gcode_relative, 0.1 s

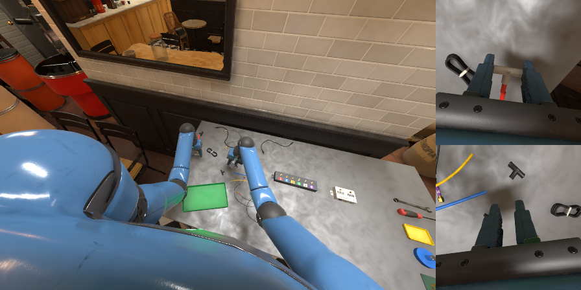R 528 119 87, -2 25 -97, -5 97 25, 22. L 518 346 66, 0 -14 -99, -33 93 -13, 41. Base. Camera 99 29 855, 55 23 -80, 38 -92 0

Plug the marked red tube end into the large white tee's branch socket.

T2 G91 G1 X3.3 Y7.5 Z-11.3 A1.9 B0.1 C0.7 S30.6
